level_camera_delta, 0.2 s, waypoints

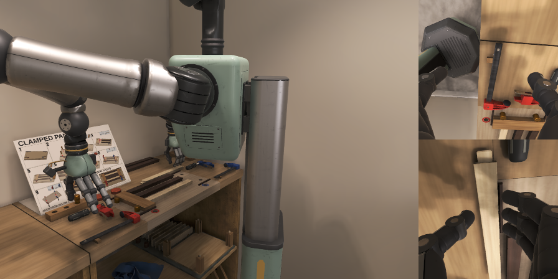R -181 498 1485, 0 100 0, 81 0 -59, 32, tips 0 -26 145, 23 24 147, 0 24 147, -23 24 147. L -368 390 796, 0 100 -1, -81 0 59, 99, tips 0 59 145, 23 -102 129, 0 -58 146, -23 -102 129. Base. Camera 1413, 0 24 97, 100 -1 0

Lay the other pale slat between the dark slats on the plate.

R501514499500500500501t500500500i500500500m500499500r500500500 L500500500500500500501t500500500i500500500m500500500r500500500 B500500500
